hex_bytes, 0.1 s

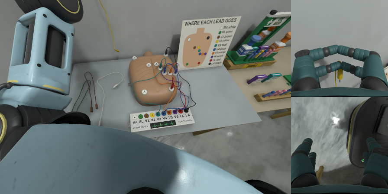R 240 929 -258, -2 100 -5, -96 0 28, 112, tips 19 -66 131, 19 66 131, -19 66 131, -19 -66 131. L -193 -147 612, 34 14 93, 94 0 -35, 0, tips 19 2 108, 19 -7 111, -19 -4 106, -19 9 105. Base. Head 20 62. Camera 1357, 0 88 47, 100 0 0

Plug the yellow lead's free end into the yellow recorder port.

800800800800800800000800800800800800800800800800800800800800800800800800800FFD800800800800800800800800800800800800800800800800800
